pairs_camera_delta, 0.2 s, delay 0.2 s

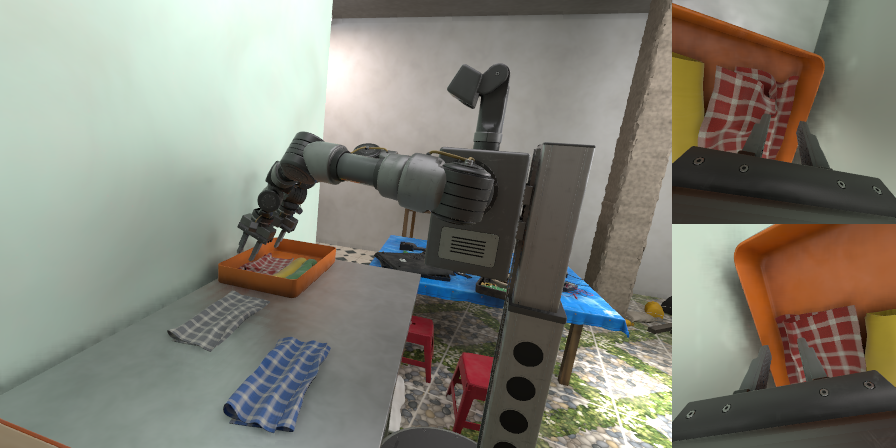R -242 64 1353, -44 84 31, 85 50 -17, 38. L -295 96 1184, -44 84 30, -84 -51 17, 38. Base. Camera 452, 8 -97 -21

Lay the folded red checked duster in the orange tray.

R: position x=+5 y=-20 z=-5 rotation rx=+0.0 ry=-0.2 rz=+1.1 | L: position x=+5 y=-20 z=-6 rotation rx=+0.4 ry=-0.2 rz=+0.9
